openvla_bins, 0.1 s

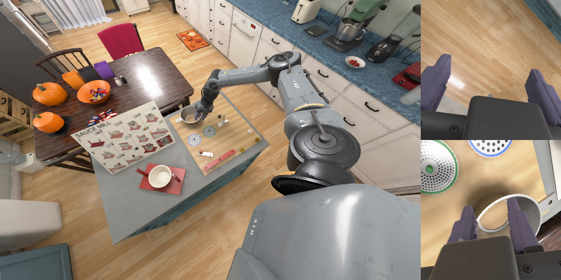R -69 -142 884, -36 52 78, -89 7 -45, 40. L -369 446 234, 0 45 89, 45 -80 40, 94. Base. Head -63 63. Camera 1741, 0 -45 -89

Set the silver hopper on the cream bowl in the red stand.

134 114 135 127 129 141 108 128 128 128 128 128 128 255 128 128 128 128 128
